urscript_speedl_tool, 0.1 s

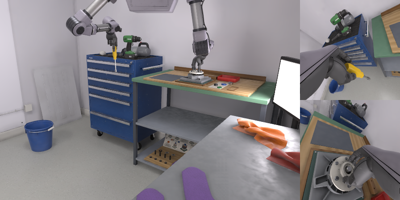R 364 296 1823, 0 100 0, -35 0 94, 45, tips 15 18 124, 23 78 125, 5 78 125, -12 43 56, -28 40 51. L -273 156 1867, 0 100 0, -4 0 -100, 20, tips 15 -28 124, 22 -63 125, 5 -63 125, -12 -43 56, -28 -40 50. Base. Camera 1243, 0 29 96, 100 -1 0

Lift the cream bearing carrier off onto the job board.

speedl(in_tool([0.000, 0.000, 0.000, 0.00, 0.00, 0.00]), a=5) # right
rq_move(174) # right
set_thumb([0.000, 0.000, 0.000]) # right
set_index([0.000, 0.000, 0.000]) # right
set_middle([0.000, 0.000, 0.000]) # right
set_ring([0.000, 0.000, 0.000]) # right
set_little([0.000, 0.000, 0.000]) # right
speedl(in_tool([0.000, 0.000, 0.000, 0.00, 0.00, 0.00]), a=5) # left
rq_move(240) # left
set_thumb([0.000, 0.000, 0.000]) # left
set_index([0.000, 0.000, 0.000]) # left
set_middle([0.000, 0.000, 0.000]) # left
set_ring([0.000, 0.000, 0.000]) # left
set_little([0.000, 0.000, 0.000]) # left
set_base([0.000, 0.000, 0.00])
